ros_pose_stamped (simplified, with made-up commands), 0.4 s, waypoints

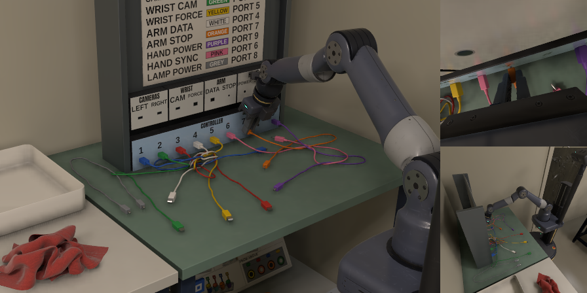R 767 -116 41, 44 0 -90, -1 -100 -1, 12. Base. Camera -599 1120 795, 71 -58 -40, -63 -78 2
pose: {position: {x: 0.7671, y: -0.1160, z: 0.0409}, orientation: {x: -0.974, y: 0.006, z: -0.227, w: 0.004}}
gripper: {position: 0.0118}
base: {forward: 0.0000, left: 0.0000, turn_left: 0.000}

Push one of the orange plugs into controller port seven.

pose: {position: {x: 0.7720, y: -0.1166, z: 0.0412}, orientation: {x: -0.973, y: 0.002, z: -0.232, w: -0.001}}
gripper: {position: 0.0000}
base: {forward: -0.0001, left: -0.0001, turn_left: 0.000}
